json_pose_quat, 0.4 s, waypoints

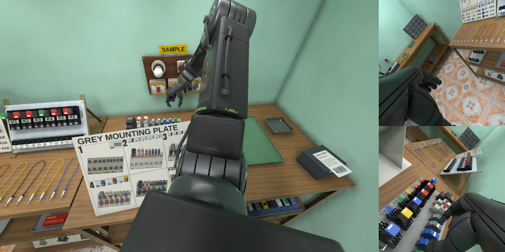R 297 -636 992, 0 0 -100, 94 35 0, 20, tips 13 17 104, 12 62 105, 5 37 62, -9 34 55, -18 32 50. L 507 257 1161, 0 0 -100, -100 0 0, 81, tips 13 10 103, 18 -89 104, 3 -90 105, -11 -90 102, -24 -88 86. Base. Head -75 43. Camera 74 -81 1408, 19 -71 -68, -97 -26 0
{"right": {"position": [0.297, -0.636, 0.992], "rotation": [0.000, -0.569, -0.822, 0.000], "gripper": 0.020, "thumb": [0.013, 0.017, 0.104], "index": [0.012, 0.062, 0.105], "middle": [0.005, 0.037, 0.062], "ring": [-0.009, 0.034, 0.055], "little": [-0.018, 0.032, 0.050]}, "left": {"position": [0.507, 0.257, 1.161], "rotation": [0.000, 0.707, -0.707, -0.001], "gripper": 0.081, "thumb": [0.013, 0.010, 0.103], "index": [0.018, -0.089, 0.104], "middle": [0.003, -0.090, 0.105], "ring": [-0.011, -0.090, 0.102], "little": [-0.024, -0.088, 0.086]}, "base": [0.000, 0.000, 0.000], "head": [-1.309, 0.751]}

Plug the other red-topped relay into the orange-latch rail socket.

{"done": true}
